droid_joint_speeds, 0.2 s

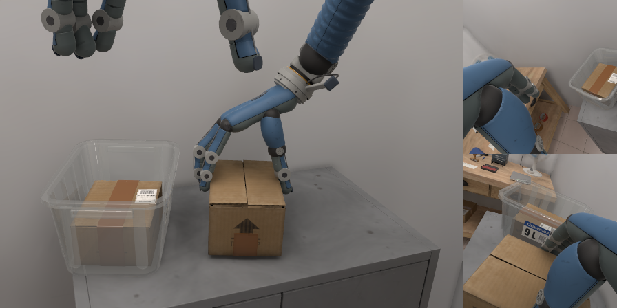R joints 116 10 -22 85 -91 51 66, 740 -391 119, -5 23 -97, 88 47 7, 149, tips 27 -18 196, 37 158 200, 7 157 200, -22 156 194. L joints 144 20 55 106 100 58 -102, 655 44 490, 0 0 -100, -100 0 0, 154, tips 26 17 196, 37 -167 198, 7 -168 200, -22 -169 194. Torso joints 443. Camera 376 489 581, 38 -84 -39, -91 -42 3

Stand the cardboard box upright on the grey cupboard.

[-0.05, 0.01, 0.02, -0.03, 0.02, -0.01, -0.03, 0.12, 0.000, 0.000, 0.000, 0.000, 0.000, 0.000, 0.000, 0.000, 0.000, 0.000, 0.000, 0.000, 0.00, 0.00, 0.00, 0.00, 0.00, 0.00, 0.00, 0.00, 0.000, 0.000, 0.000, 0.000, 0.000, 0.000, 0.000, 0.000, 0.000, 0.000, 0.000, 0.000, 0.000]
